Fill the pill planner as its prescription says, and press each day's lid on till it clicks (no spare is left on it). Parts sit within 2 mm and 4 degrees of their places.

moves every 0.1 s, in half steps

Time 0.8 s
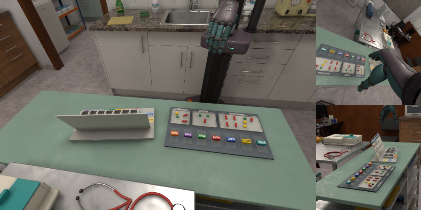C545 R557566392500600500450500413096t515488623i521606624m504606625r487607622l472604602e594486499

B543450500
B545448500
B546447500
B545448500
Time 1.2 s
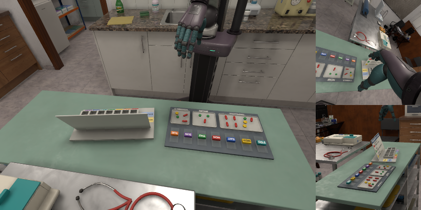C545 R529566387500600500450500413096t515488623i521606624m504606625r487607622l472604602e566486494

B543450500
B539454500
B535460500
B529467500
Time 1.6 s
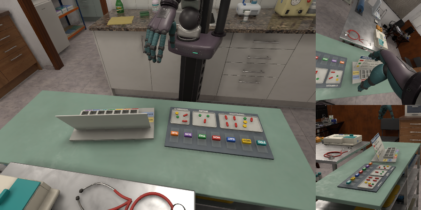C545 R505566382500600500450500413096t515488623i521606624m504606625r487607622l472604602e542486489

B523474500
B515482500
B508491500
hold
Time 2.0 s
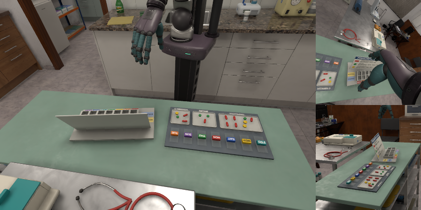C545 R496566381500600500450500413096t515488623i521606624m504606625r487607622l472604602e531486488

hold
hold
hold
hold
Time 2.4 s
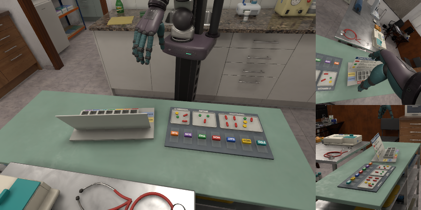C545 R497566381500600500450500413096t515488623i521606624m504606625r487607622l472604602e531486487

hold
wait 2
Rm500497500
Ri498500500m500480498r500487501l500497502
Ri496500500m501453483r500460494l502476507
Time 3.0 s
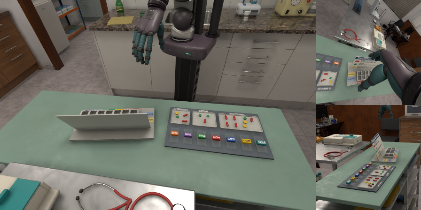C545 R497566381500600500450500413096t515488623i521606624m504601625r487604622l472604602e531486487

Ri495500500m502444459r502439468l506444494
Rm502459454r503448451l507438465
Ri498500500m502483466r502474452l505460454
Rr501494473l502489463
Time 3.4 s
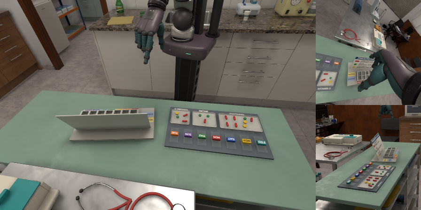C545 R497566381500600500450500413071t515488623i516604624m506544579r490540577l479538576e531486487

Rl500500487
Rt500502501i499498501r500500497l500501494
R503510503t500511501i499489501
R509526505t500511501i500489501
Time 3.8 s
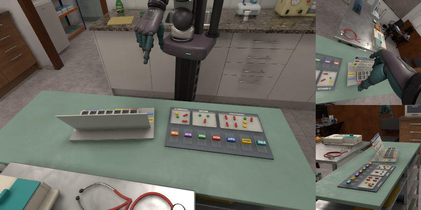C545 R497566381500600500450500413068t515490624i515601625m507544575r490540566l478539560e531486487

R516548506500494500500t500513501i500486497
R522566509500488500500i500487489
R525574509500476500500i501486483
R525578509500466500500t500501497i501489486
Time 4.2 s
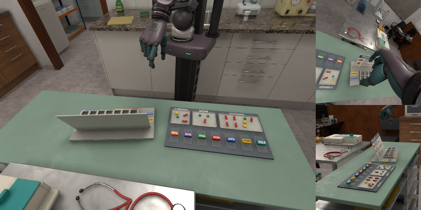C545 R501576381500600500456500410044t515504625i515581615m507544575r490540566l478539560e530487485

R523576507501460499500t500505493i501490492
R523574507503456500500t500510486i501490498
R523572507501456501500t501511484i501495500
R523570507500456500500t501510487i501495500
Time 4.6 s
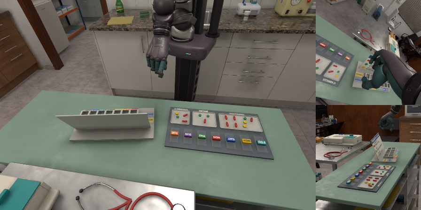C545 R505589382499600502480502402028t516513613i517570608m507544575r490540566l478539560e524488480

R523572507500456500500t501509494i501496500
R523572507501454499500t501510498i500496500
R525572509501454499500t500504500i500499500m500500499
R523570507501454499500t500505498i501494497m500500497r500500498l501501499
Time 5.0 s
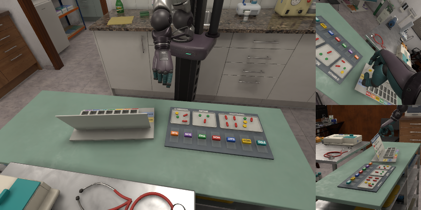C545 R509602383499600503507503400016t517524607i517566608m507544575r490540566l478539560e511492475

R523570507500456500500t500502500i500499500m499500500r501500500l501500500
R523570507500456500500t501503500
R526572507500456500500t500502500i500500501m500500501r500500501
R526572507500456500500t501509497i502492497m500500498r499501498l500501498
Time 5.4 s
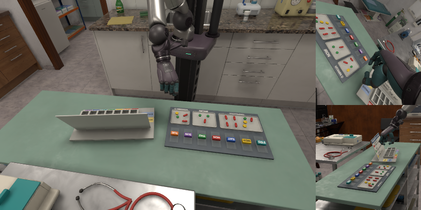C545 R513615384498600503533503406012t517527606i518565608m506543574r491540566l479539559e495500470

R526572507501456499500t500501500i500501500m501500500r499500500l500501500
R523572507503456500500m500500501
R525576509503460500500l500500501
R523578507500468500500
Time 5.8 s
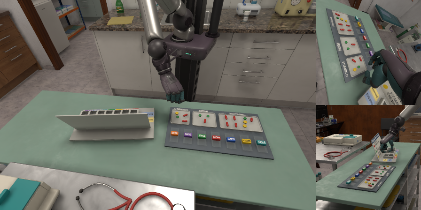C545 R517628385498600504556504417011t517528606i518565607m506543574r490540566l479540559e482512463

R520572507500480500500
R514558505
R510538504
hold
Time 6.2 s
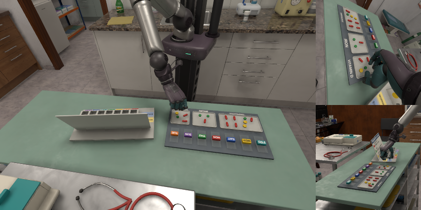C545 R520639385497600504563505423012t517528606i518565607m506543575r490540566l478540559e478520457

hold
hold
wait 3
R500496503
hold
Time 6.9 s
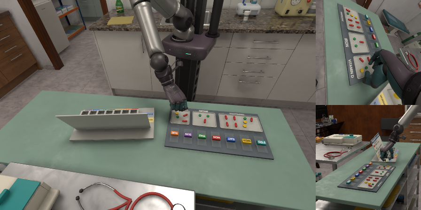C545 R521640385497600504563505423012t517528606i518565607m506543575r490540566l478540559e478521456

hold
hold
R500512503500502500500
R500524503500504500500
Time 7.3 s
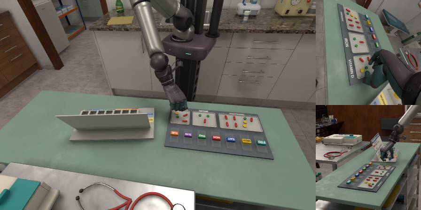C545 R520640386497600504563505422012t517528606i518565607m506543575r490540566l478540559e478521456

R499538504500506500500
R500542503499508501500
R499542504
R500536503
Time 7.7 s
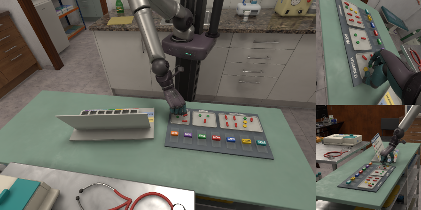C545 R520648386497600504560505420012t517528606i518565607m506543575r490540566l478540559e477525452

R500528503
R501520501
R500512503
hold
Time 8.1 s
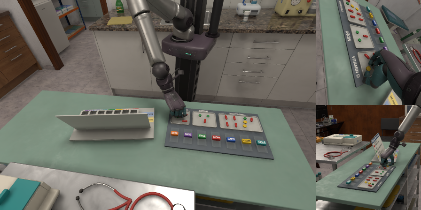C545 R521651386497600504560505420012t517528606i518565607m506543575r490540566l478540559e476528450

R499500501
Rt500505500i500495500
hold
hold
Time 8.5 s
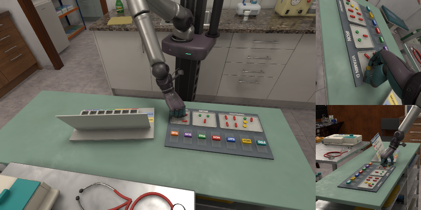C545 R520651386497600503560505420006t517532606i518562608m506543575r490540566l478540559e476528450

Ri500495500
Rt500501500
Rt500498500i500499500
Rt500499499i500500499m500500498r500500498l501500499
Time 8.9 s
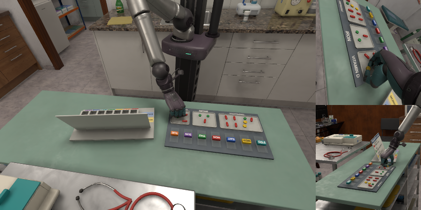C545 R520651386497600503560505420005t517531607i518560608m506543575r490540566l478540559e476528450

Rt500501499i500498499m500500497l501500498
Rt500503499m500500497r500500497
Rm500500497l500500498
Ri500498499r500501498l500500498
Rm500500498
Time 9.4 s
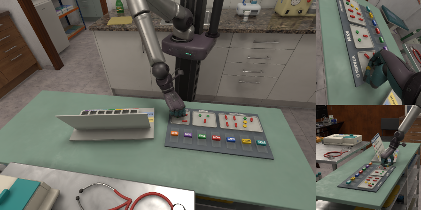C545 R520651386497600503560505420004t517533606i518559608m506543570r490540562l479540556e476528450

R500498503r500501499
R500488503t500501500
R500476503
R499458501
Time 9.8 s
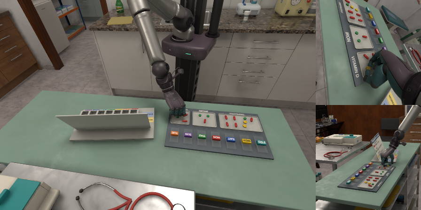C545 R520650386497600503560505420004t517533607i518559608m506543569r490541562l479540556e476527451

R490444502499502499500
R464444508499508499500
R431456514499518499500
R402474520499526499500
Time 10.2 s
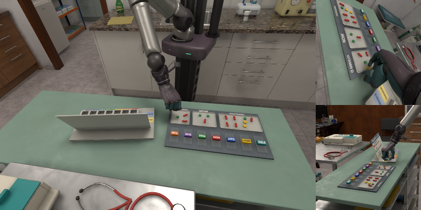C545 R513640387497600503554504416004t517533607i518559608m506543569r490541562l479540556e476521459

R384488522499534499500
R378496522499536499500
R375498523499538499500
R375500520497538500500
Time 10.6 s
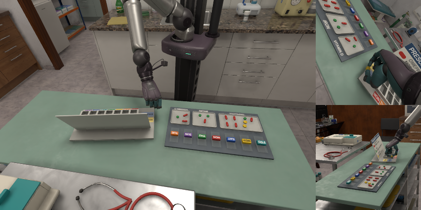C545 R492639391499600502535502406004t517533607i518559608m506543569r490541562l479540556e470521470

R375500517497538500500
R376500513497538500500
R377498505499538499500
R385498491499536499500
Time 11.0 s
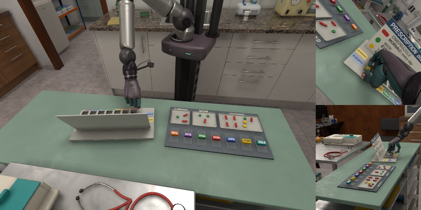C545 R470640392500600501513501401004t517533607i518559608m506543569r490541562l479540556e467522478

R397500475497532500500
R423514466499524501500
R446524465499514501500
R472532477
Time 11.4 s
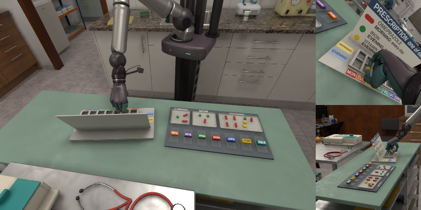C545 R457642387501600500499500400004t517533607i518559608m506543569r490541562l479540556e465526475

R488530489
R499520499
hold
hold
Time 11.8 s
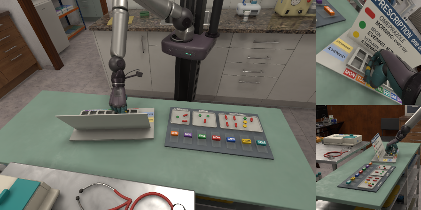C545 R456646386500600500499500400004t517533607i518559608m506543569r490541562l479540556e463529473

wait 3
Ri500499499
Rt499500500i500499500
Rt500498500i500502500
Rt500495501i499505500
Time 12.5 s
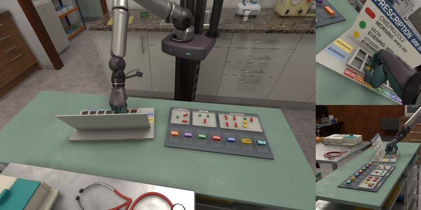C545 R456646386500600500499500400004t517532607i518559608m506543569r490541562l479540556e463529473

Rt500495500
Rt500497500i499505500m500500502r500500502l500500502
Rm500500503
Rm500500504r500500502l500499502
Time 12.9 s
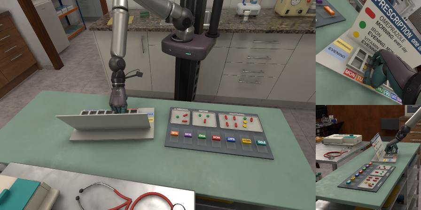C545 R456646386500600500499500400012t517528607i517565608m506543570r490541563l478540557e463529473

Rr500500502l500500502
Rm500500502
Rr500500502l501500501
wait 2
R501482501
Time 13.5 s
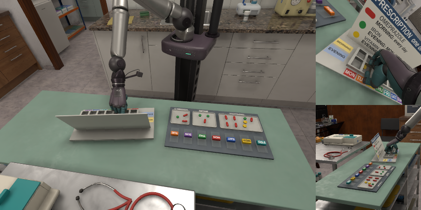C545 R456646386500600500499500400012t517528607i517566608m506543574r490541566l479539559e463529473

R504466501
R523450499
R547450496
R580462491500496500500
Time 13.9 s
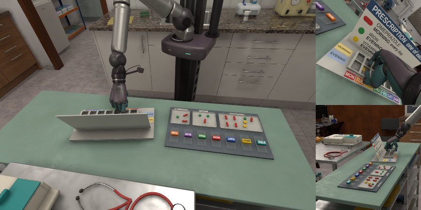C545 R459639385500600500499500400012t517528607i517566608m506543574r490541566l479539559e467524473

R607480488500494500500
R625494486500490500500
R634498485500488500500
R634498485500486500500
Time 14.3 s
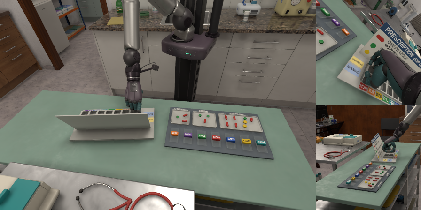C545 R476637383500600500503500400012t517528607i517566608m506543574r490541566l479539559e475517467

R634498485500486500500
R632500487500486500500
R634498485500486500500
R634498485500486500500
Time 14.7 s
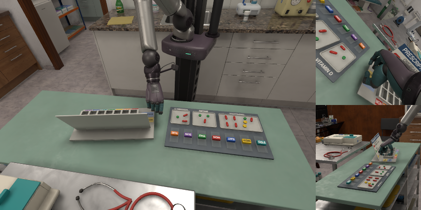C545 R502637380500600500513500401012t517528607i517566608m506543574r490541566l479539559e485513457

R634498485500486500500
R632500487500486500500
R632498487500486500500
R631498486500486500500
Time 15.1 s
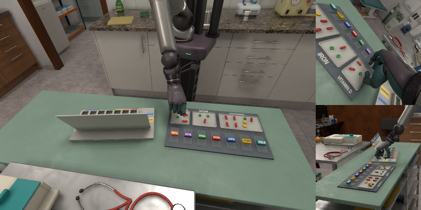C545 R525637377500600500521500402012t517528607i517566608m506543574r490541566l479539559e500510447

R632498487499486499500
R631498486499486499500
R631498486500486500500
R631498486500486500500
